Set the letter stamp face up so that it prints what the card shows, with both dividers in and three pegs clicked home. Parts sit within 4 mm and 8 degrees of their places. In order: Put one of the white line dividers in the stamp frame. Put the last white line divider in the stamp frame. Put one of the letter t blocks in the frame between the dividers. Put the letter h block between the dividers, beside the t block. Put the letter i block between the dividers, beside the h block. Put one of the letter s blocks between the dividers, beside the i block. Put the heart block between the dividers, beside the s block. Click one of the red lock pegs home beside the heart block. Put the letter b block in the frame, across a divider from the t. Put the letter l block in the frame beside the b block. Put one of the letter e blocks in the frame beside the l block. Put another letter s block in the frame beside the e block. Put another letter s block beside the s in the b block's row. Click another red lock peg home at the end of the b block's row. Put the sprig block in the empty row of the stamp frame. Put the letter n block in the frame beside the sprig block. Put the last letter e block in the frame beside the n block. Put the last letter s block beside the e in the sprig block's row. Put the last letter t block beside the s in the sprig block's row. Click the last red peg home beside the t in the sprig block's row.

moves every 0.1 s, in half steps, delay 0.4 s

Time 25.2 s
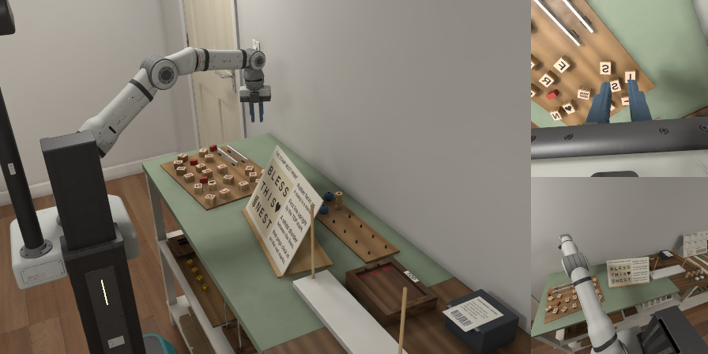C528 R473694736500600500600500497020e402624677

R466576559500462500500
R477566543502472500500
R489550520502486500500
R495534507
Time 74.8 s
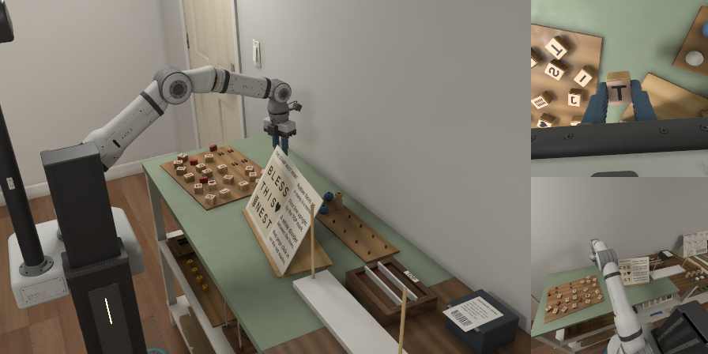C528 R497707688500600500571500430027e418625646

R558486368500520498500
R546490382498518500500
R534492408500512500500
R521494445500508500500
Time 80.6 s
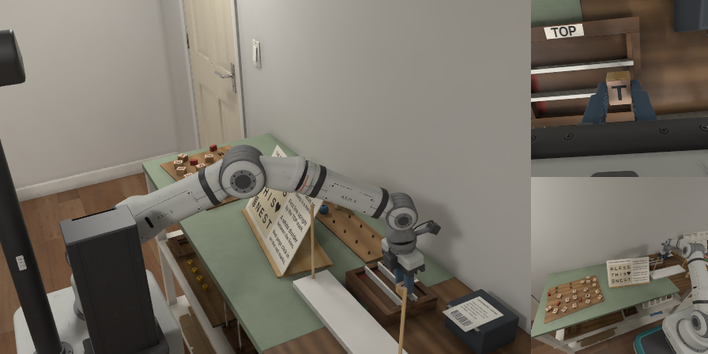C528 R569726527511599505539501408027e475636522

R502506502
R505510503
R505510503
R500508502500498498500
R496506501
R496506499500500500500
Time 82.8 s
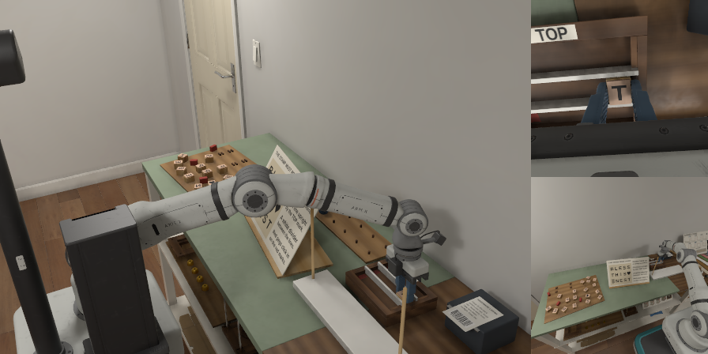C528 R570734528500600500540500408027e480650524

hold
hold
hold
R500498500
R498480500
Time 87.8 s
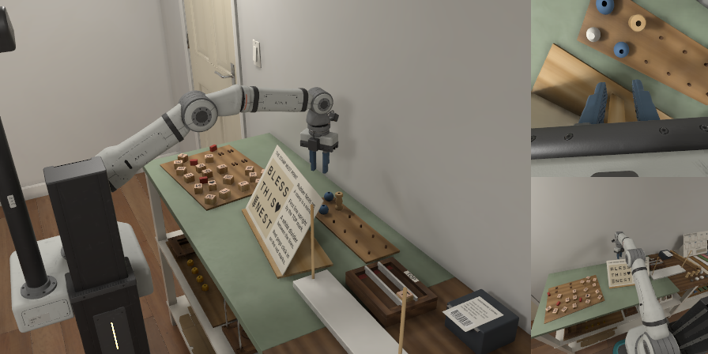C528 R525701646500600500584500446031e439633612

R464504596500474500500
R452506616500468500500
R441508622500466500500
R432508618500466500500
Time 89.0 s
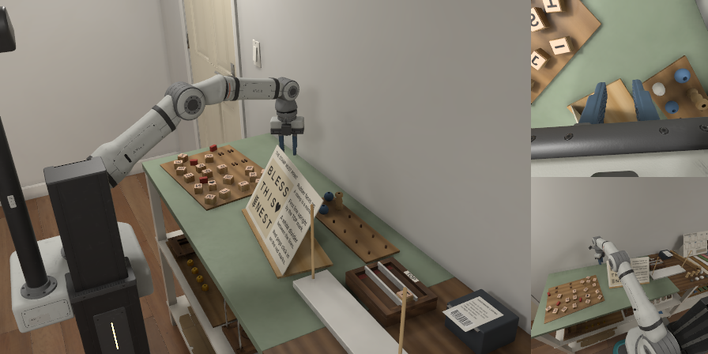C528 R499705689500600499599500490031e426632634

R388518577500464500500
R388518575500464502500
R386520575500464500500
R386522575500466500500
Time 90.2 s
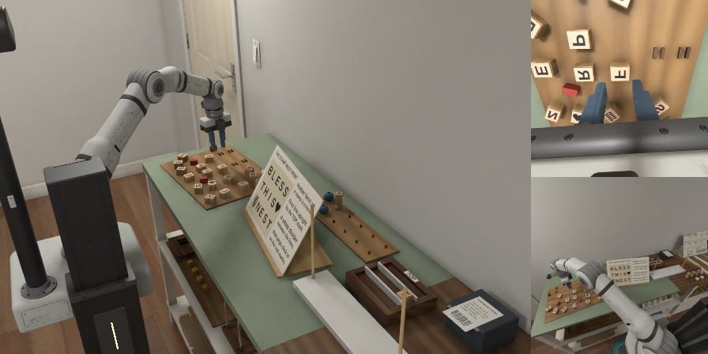C528 R432718736500600500580500560031e394628658

R411528561500474500500
R438536542500482502500
R469536522502490502500
R491530506
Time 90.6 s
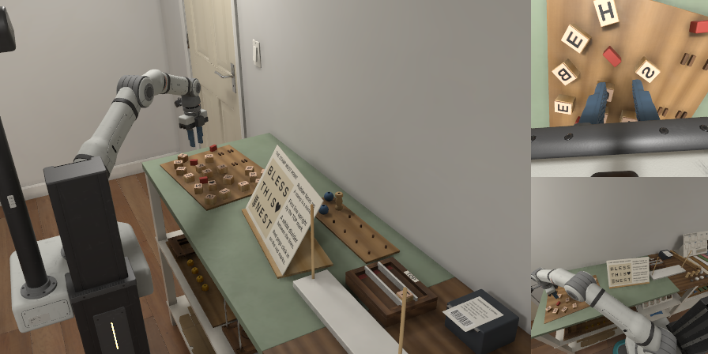C528 R409720752500600500563500578031e383636666

R500518500
hold
R500500500
hold
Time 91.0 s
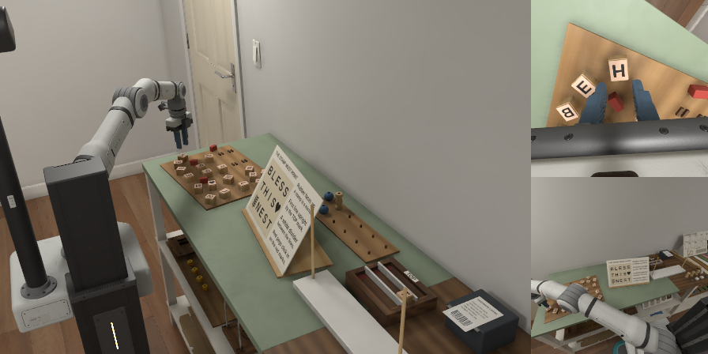C528 R396727761500600499551501586031e377646673

hold
R498514500500500500505
R494528501
R494538501
R496536503500502500500
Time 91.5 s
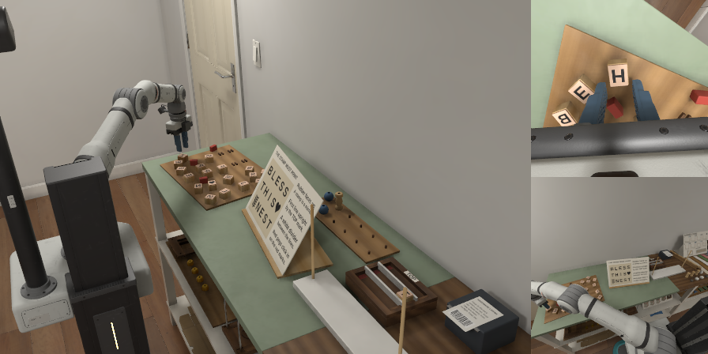C528 R395729761500600500551500586031e377647673

R498530500
R498524500
R500514500
R500506500
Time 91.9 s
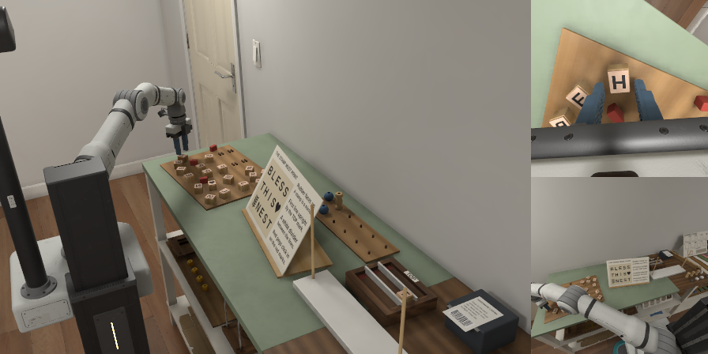C528 R395733761500600500551500586036e376649674

hold
hold
R500498498500500500464
hold
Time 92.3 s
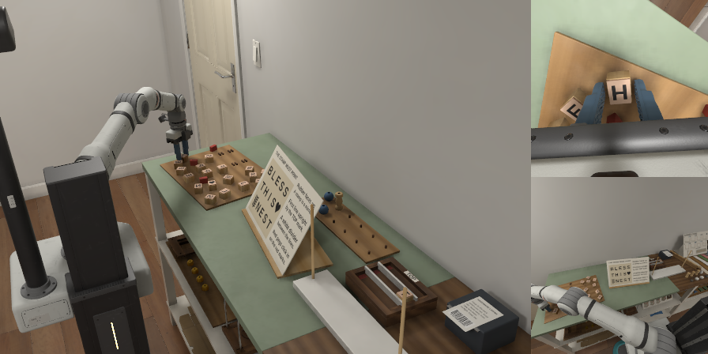C528 R394739761500600500551500586036e377652675

hold
R500500500
hold
hold
R500494500
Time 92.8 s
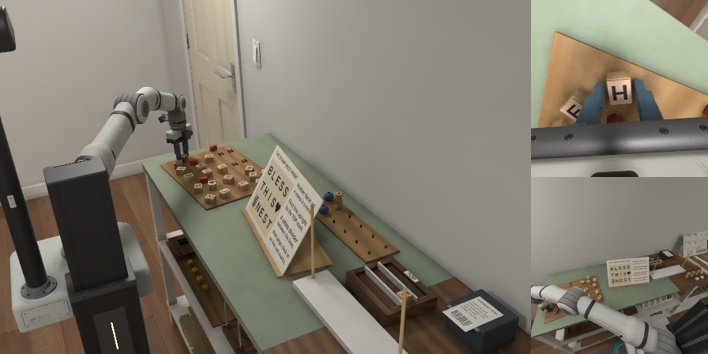C528 R394739761500600500551500586036e376651674

R500482500
R500464500
R500448500
R513438492500504500500
R537436479500510500500
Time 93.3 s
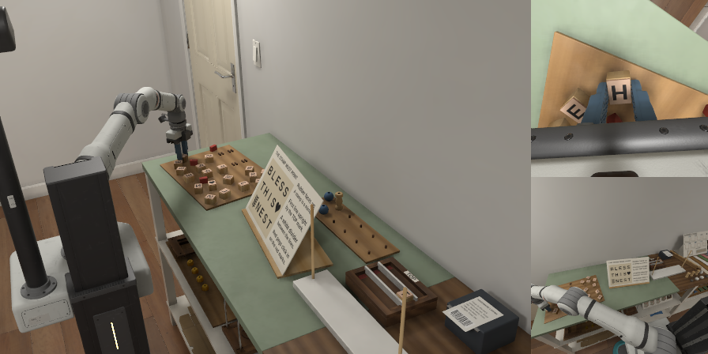C528 R394738761500600500551500586027e376651674

R568442459500520500500
R597454440500530500500
R613468429498536500500
R620482424498536500500
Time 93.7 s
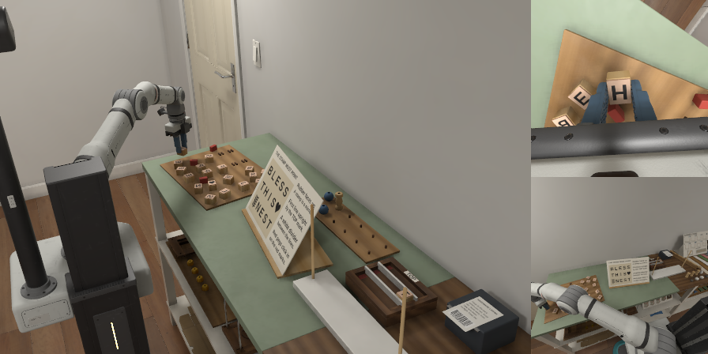C528 R395729761500600500552500585027e376647673

R618490424500536500500
R618490424500538500500
R618486424500538500500
R620486424500536500500
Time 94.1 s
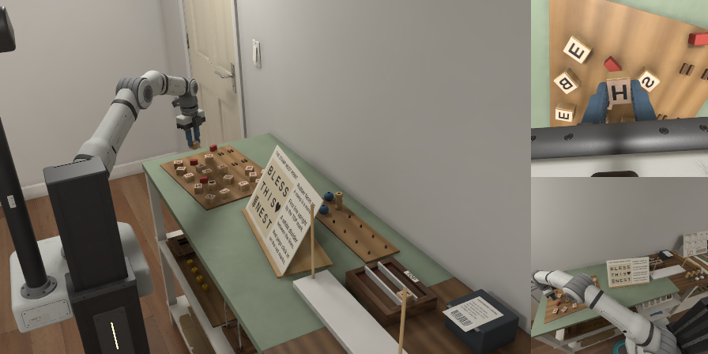C528 R412720750500600500567500574027e385635665

R618482424500536498500
R618478422498538498500
R616476422498538500500
R616478422500536500500
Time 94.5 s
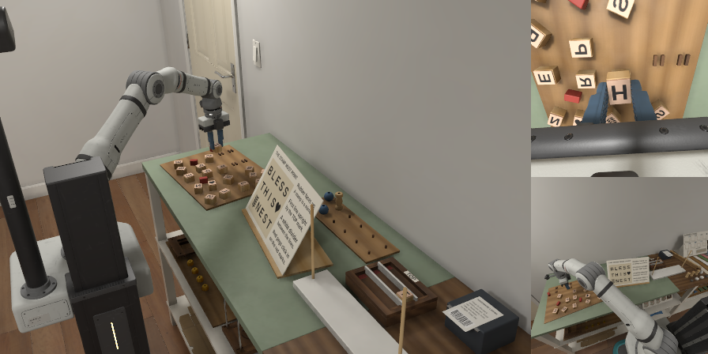C528 R436717735499600500584500554027e396629657

R615478418500536500500
R613478417500538498500
R611478415500538498500
R608480413500536500500
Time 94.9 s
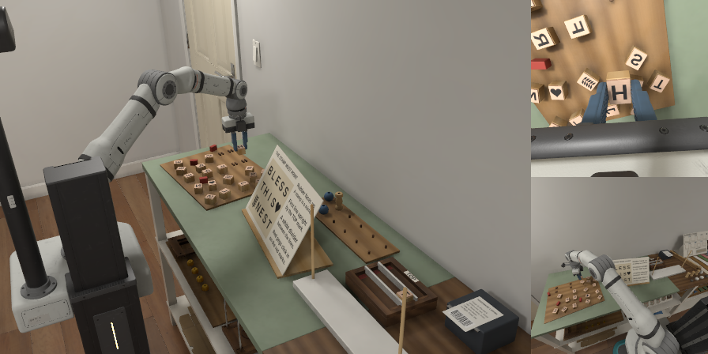C528 R460713719500600500595501531027e408627648

R608478410500536500500
R605478408500538500500
R598480401498538498500
R591480394498536498500
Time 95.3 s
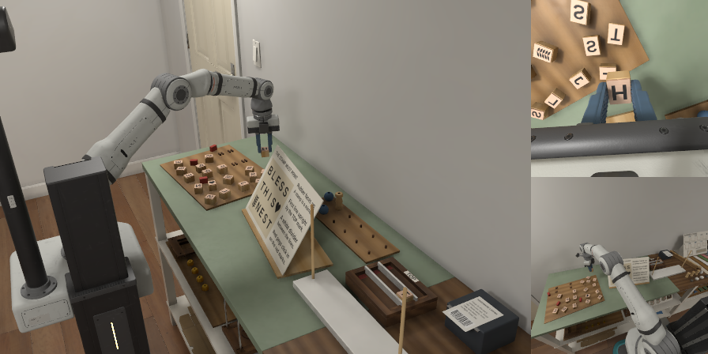C528 R483709703500600500600500505027e418628640

R581484386500536500500
R572484379500538500500
R557488388500534500500
R539490412500524498500
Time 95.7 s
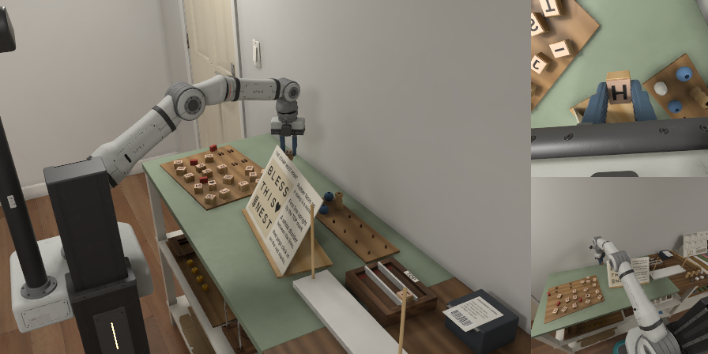C528 R504705684500600500598500479027e429633631

R523494445500514498500
R510496476
R503500495498502500500
hold
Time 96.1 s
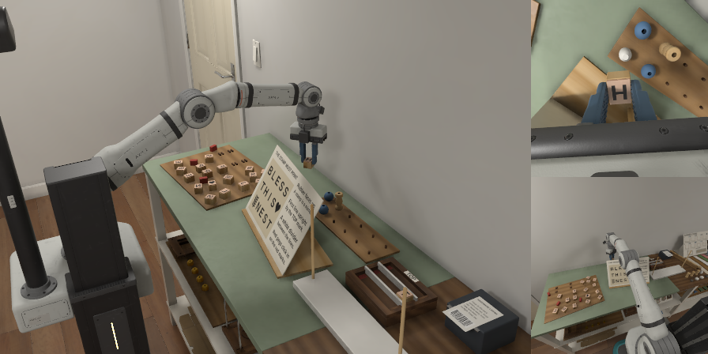C528 R519702661499600500589501455027e437634620

hold
hold
B495500500
B487500501
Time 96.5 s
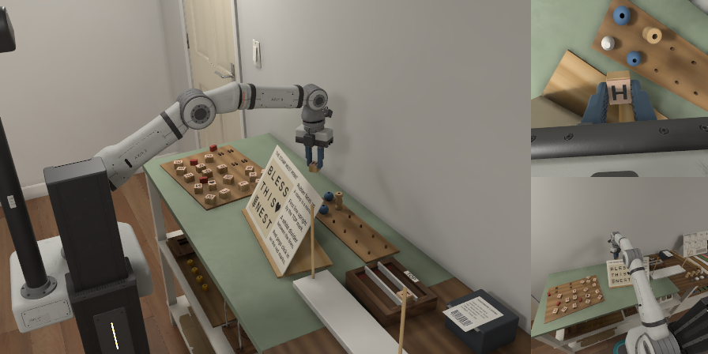C528 R522701653500600500586500449027e438633616

B478500501
B470500502
B463500503
B456500504
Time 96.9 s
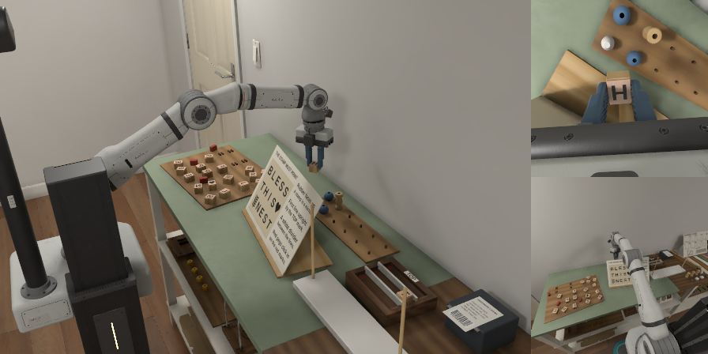C528 R522701653500600499586500449027e438634616

B451500505
B448499506
B447499506
B447499504
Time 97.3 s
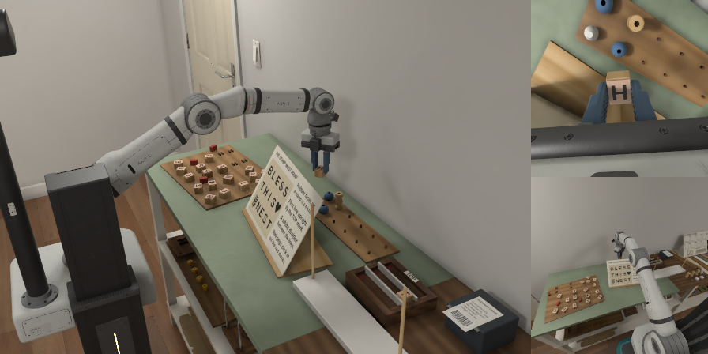C528 R527701643500600499586500449027e443634605

B450499503
B455499502
B461499501
R499500504500500500500 B469499500
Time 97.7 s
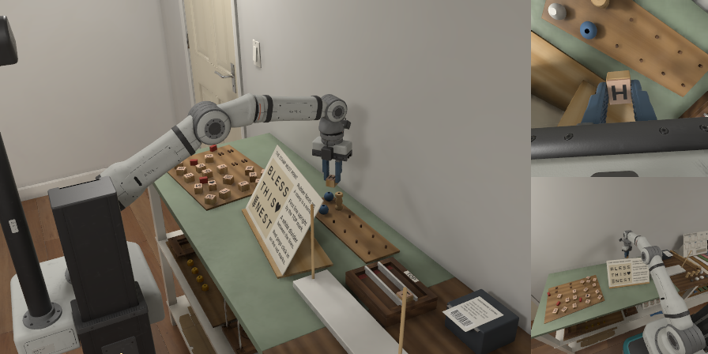C528 R534701626500600500587500450027e450634587

R498500502 B478498499
B487498498
hold
hold
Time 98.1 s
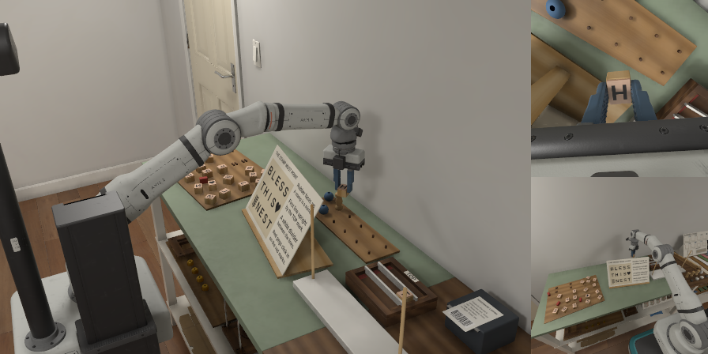C528 R541701611500600500587500451027e457634572

hold
hold
hold
R506506479500506498500 B500500500
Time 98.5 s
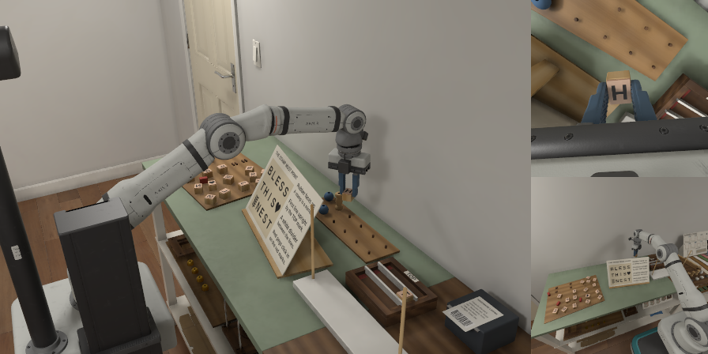C528 R543701605500600500587500451027e460634566

R514516455502514498500
R524524420504522497500
R531532401503526495500
R533534392503530493500
